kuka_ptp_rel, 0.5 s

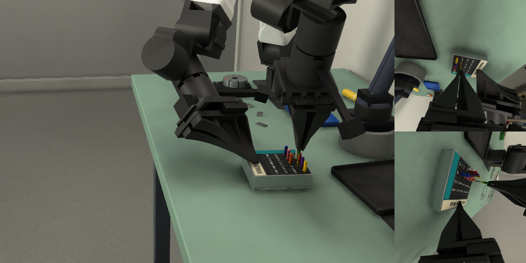R joints 46 25 114 9 42 26, 238 82 34, -28 78 -56, -42 43 80, 0. L joints 50 -21 132 53 75 -42, 182 127 74, -3 -38 -93, 100 -8 0, 4. Camera 487 815 397, -20 -90 -39, -98 20 3

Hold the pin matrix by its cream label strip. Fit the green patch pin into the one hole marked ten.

L: PTP_REL {A1 -0.45, A2 0.42, A3 0.37, A4 -0.38, A5 0.00, A6 -0.34}
L: GRIP(0.0)
